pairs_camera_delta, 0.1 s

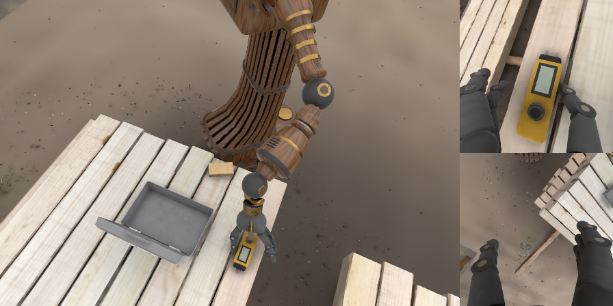R -461 -545 911, -9 54 84, 39 79 -47, 126, tips 0 -75 145, 23 74 147, 0 74 147, -23 74 147. L 60 309 1026, -5 92 39, -98 -11 14, 86, tips 0 48 151, 23 -81 144, 0 -57 151, -23 -81 143. Camera 1853, 9 -54 -84

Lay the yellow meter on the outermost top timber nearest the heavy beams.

R: position x=+6 y=+0 z=-2 rotation rx=+0.0 ry=-0.3 rz=+0.0 | L: position x=+0 y=+1 z=+3 rotation rx=+0.1 ry=-0.3 rz=+0.3 grip=+40 thumb thumb_x=+0 thumb_y=+28 thumb_z=-5 index index_x=+0 index_y=-14 index_z=-8 middle middle_x=+0 middle_y=-17 middle_z=-4 ring ring_x=+0 ring_y=-14 ring_z=-8
